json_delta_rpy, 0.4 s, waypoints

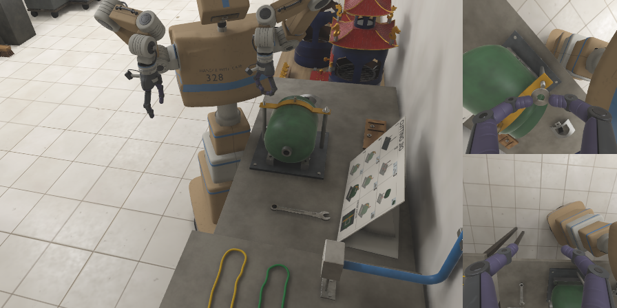R 331 -324 334, -3 0 -100, -88 48 3, 69, tips 0 -44 146, 0 43 147. L 259 108 259, 1 1 -100, -94 -34 -1, 22, tips 0 21 130, 0 -17 130. Base. Camera 1491 -300 1066, -74 15 -65, 25 97 -6

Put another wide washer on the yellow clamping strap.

{"right": {"position": {"x": 0.1, "y": 0.7, "z": 0.2}, "thumb": {"thumb_x": 0.0, "thumb_y": -0.1, "thumb_z": 0.0}, "index": {"index_x": 0.0, "index_y": 0.3, "index_z": 0.0}}, "left": {"position": {"x": -2.9, "y": -3.4, "z": -2.0}, "rotation": {"roll": -0.8, "pitch": 0.8, "yaw": -1.7}, "grip": 0.06, "thumb": {"thumb_x": 0.0, "thumb_y": -3.8, "thumb_z": -1.9}, "index": {"index_x": 0.0, "index_y": 4.5, "index_z": -1.8}}, "base": {"forward": -0.5, "left": 0.5, "turn_left": 0.0}}
